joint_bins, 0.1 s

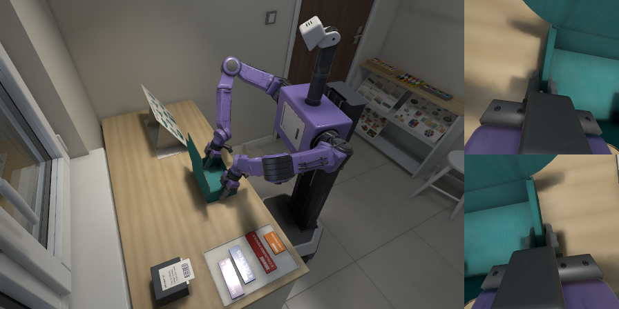R joints 119 23 28 116 -118 -41 115, 507 -158 765, 47 3 -88, 13 -99 3, 19. L joints 107 16 47 113 -103 -69 136, 478 71 766, 48 8 -87, 13 -99 -2, 13. Torso joints 691. Base. Camera 653 797 1746, -22 -70 -69, -96 28 2

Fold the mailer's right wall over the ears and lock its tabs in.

128 128 128 128 129 128 128 50 128 128 128 128 128 128 128 0 128 128 128 128
